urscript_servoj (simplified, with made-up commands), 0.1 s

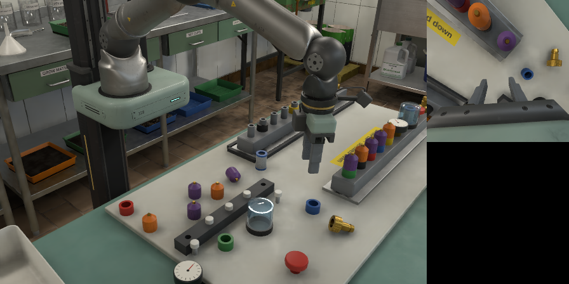R joints 6 55 8 58 -7 68 -44, 715 -26 82, -1 0 -100, 71 -71 -1, 45. Torso joints 529. Camera 1079 -722 542, -59 65 -48, 74 68 0
servoj([0.1076, 0.9557, 0.1466, 1.0165, -0.1293, 1.1863, -0.7593])
rq_move(152)
set_torso([0.529])

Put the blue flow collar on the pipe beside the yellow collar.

servoj([0.1410, 1.0903, 0.1423, 0.7799, -0.1334, 1.2822, -0.8225])
